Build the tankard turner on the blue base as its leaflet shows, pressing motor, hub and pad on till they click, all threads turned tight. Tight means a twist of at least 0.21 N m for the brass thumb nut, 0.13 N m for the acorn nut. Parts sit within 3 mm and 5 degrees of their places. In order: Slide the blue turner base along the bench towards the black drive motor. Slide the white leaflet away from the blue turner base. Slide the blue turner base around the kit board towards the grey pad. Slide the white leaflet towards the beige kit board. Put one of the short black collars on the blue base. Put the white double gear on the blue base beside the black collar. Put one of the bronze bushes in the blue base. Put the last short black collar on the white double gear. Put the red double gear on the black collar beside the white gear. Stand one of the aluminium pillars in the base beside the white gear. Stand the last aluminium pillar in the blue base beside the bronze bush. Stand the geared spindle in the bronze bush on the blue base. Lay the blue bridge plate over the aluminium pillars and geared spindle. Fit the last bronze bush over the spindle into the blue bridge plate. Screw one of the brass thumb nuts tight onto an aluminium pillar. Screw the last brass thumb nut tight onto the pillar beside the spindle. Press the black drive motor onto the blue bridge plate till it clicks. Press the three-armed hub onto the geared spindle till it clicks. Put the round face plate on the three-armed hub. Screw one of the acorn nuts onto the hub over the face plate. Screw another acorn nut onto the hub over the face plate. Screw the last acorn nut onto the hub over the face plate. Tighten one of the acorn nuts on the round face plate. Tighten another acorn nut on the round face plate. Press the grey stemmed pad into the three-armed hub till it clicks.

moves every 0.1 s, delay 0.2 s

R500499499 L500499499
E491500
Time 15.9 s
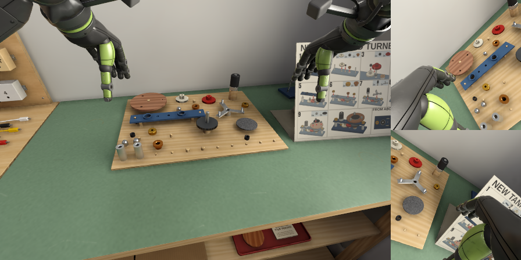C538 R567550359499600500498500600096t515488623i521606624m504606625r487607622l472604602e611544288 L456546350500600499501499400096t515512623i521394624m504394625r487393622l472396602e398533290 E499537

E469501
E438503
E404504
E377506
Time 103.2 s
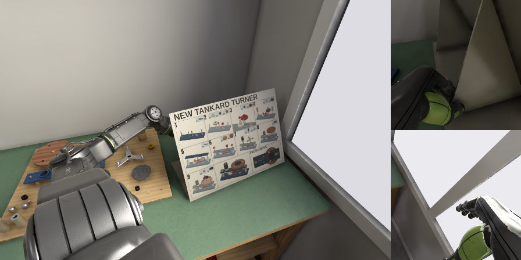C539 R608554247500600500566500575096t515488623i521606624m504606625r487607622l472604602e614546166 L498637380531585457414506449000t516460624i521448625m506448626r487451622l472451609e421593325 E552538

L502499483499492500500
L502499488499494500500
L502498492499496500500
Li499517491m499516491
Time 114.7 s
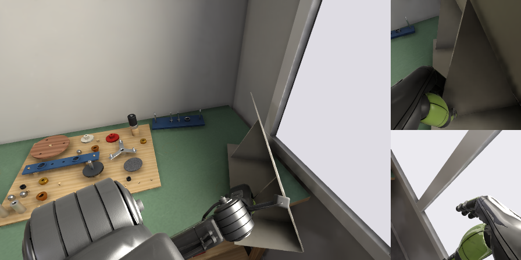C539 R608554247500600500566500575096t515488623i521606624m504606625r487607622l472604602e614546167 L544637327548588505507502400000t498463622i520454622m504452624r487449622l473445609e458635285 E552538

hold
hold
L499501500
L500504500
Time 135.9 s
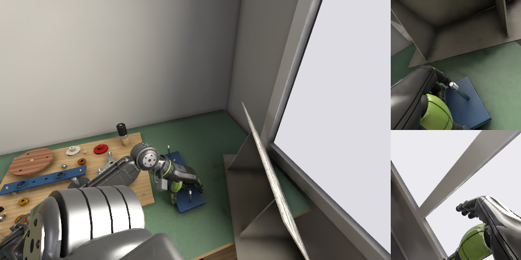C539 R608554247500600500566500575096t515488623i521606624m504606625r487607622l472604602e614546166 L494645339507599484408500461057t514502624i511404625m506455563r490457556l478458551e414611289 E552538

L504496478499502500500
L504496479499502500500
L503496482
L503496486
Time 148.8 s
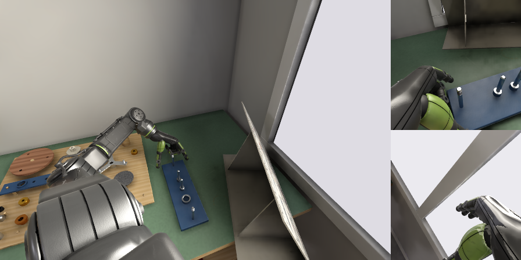C539 R608554247500600500566500575096t515488623i521606624m504606625r487607622l472604602e614546167 L477643378518586453407500464072t515512623i516394623m506456574r490459566l478461559e424599324 E552538

L500504499
L500504499
L500505498
L500505498
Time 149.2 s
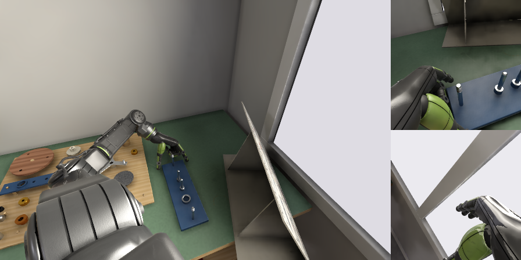C539 R608554247500600500566500575096t515488623i521606624m504606625r487607622l472604602e614546167 L477645378518587453407500464072t515512623i516394623m506456574r490459566l478461559e425600323 E552538

L500504498
L500503499
hold
L499498498
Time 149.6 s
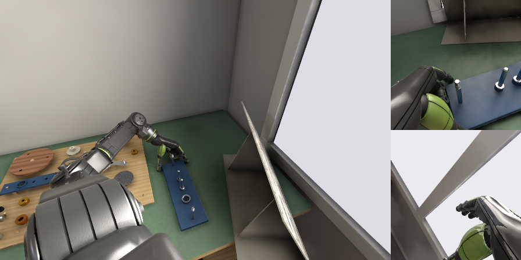C539 R608554247500600500566500575096t515488623i521606624m504606625r487607622l472604602e614546167 L477648378518587453407500464072t516512623i516394623m506456574r490459566l478461559e426601323 E552538

hold
Lt499500500
hold
hold
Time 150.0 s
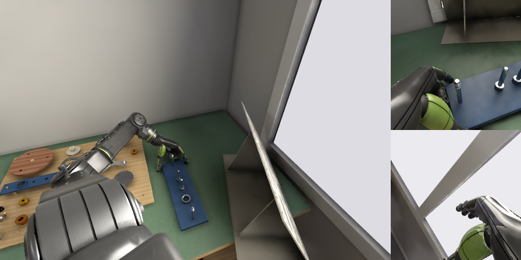C539 R608554247500600500566500575096t515488623i521606624m504606625r487607622l472604602e614546167 L477648378518587453407500464072t515512623i516394623m506456574r490459566l478461559e426601323 E552538

hold
hold
Lt500495501i500512502
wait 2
L500500499t499492501i499503501
hold
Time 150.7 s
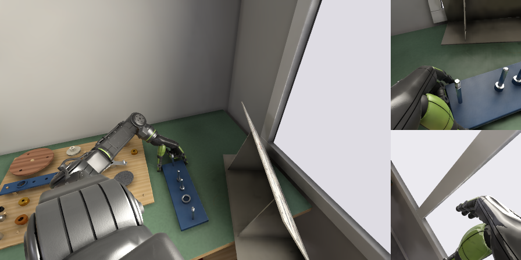C539 R608554247500600500566500575096t515488623i521606624m504606625r487607622l472604602e614546167 L477647378519587453407501464065t516509624i516402625m506456574r490459566l478461559e425601323 E552538

Lt499493501
Lt499494500
Lt499494500i500501500
Lt499498500i500502500
Lt499481502i500520502m500500499r500500498l501500499
Lt500463500i502538500m500500497r500500497l501500497
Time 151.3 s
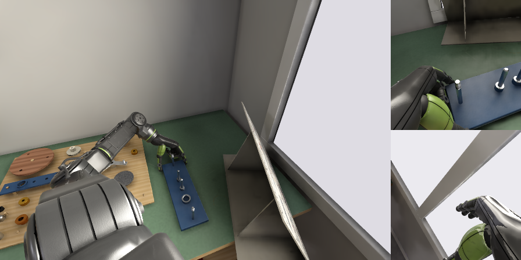C539 R608554247500600500566500575096t515488623i521606624m504606625r487607622l472604602e614546167 L477647378518587453407500464061t517504624i516401625m506456574r490459566l478461559e426601324 E552538

Lt501449495i503551495
Li503549494m500500497r500500497
Lt501449493i503549493m500500497r500500497l500500498
Lm500500497l500500498
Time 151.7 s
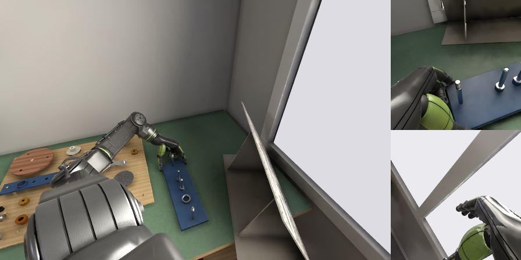C539 R608554247500600500566500575096t515488623i521606624m504606625r487607622l472604602e614546167 L477647378518587453407500464057t517502625i516404626m506456571r490460563l479461557e426600324 E552538

Lt501450493m500500497r500500497l500500498
Lm500500497l501499498
L500500499t501451493i502550493m500500497r500499497l501499498
L500498499
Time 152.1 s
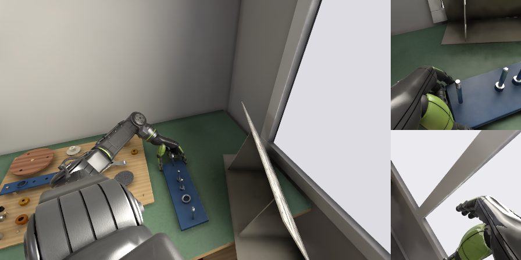C539 R608554247500600500566500575096t515488623i521606624m504606625r487607622l472604602e614546167 L477647378518587453407500464057t517501625i516403625m506456567r490460560l479460554e426600324 E552538

L501495499m500500497r500499498l500500498
L501493499
L501490500
L500487500m500499499r499499499l500499499
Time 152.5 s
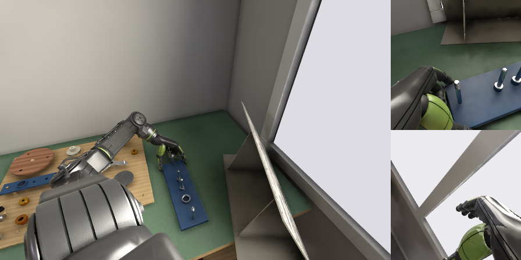C539 R608554247500600500566500575096t515488623i521606624m504606625r487607622l472604602e614546166 L477647378518586453407500464056t514501625i513403625m506456564r490459557l479460552e425600323 E552538

L500484500
L498483499501499499500
L496482499501498499500
L494485498501496499500
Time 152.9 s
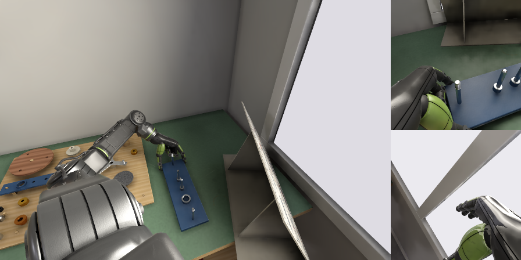C539 R608554247500600500566500575096t515488623i521606624m504606625r487607622l472604602e614546166 L476644377518586453407500464057t514501625i513403625m506455563r490458557l479459551e424600322 E552538

L493489496500495499500
L491492494500495499500
L490492492501495499500
L489493491501494499500
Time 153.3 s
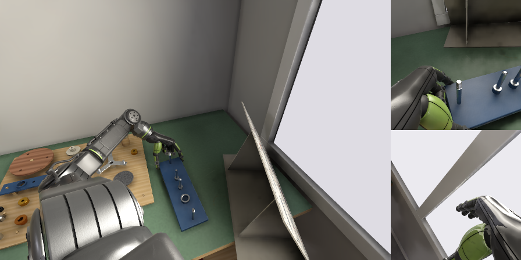C539 R608554247500600500566500575096t515488623i521606624m504606625r487607622l472604602e614546166 L473642375521586454409500458057t512500625i512403624m506455563r490458557l478459551e420600318 E552538

L490493490500494499500
L491493490500495499500t507453494r500499499
L491493490500495499500
L492494491500495499500
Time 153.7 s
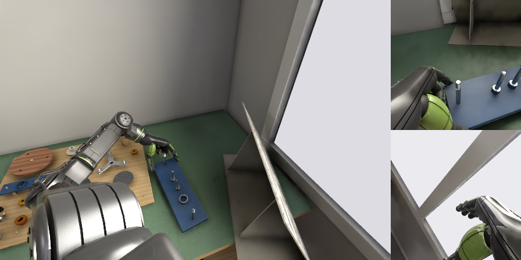C539 R608554247500600500566500575096t515488623i521606624m504606625r487607622l472604602e614546165 L469641372525587456413500451057t512500625i511402624m506455563r490458556l478459551e417602311 E552538

L494494492500496500500
L496494494
L498495495501499499500
L500495497i508552494
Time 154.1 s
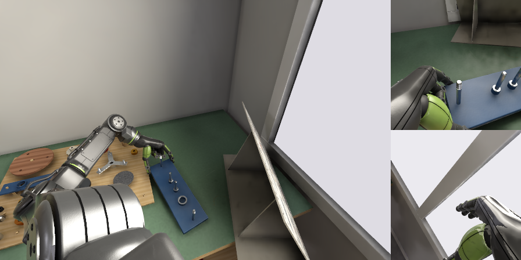C539 R608554247500600500566500575096t515488623i521606624m504606625r487607622l472604602e614546166 L466640370527587458416499446057t512500625i511402624m506455563r490457556l478459551e415603307 E552538

hold
hold
hold
L499495495500500499500
L497495493500498499500
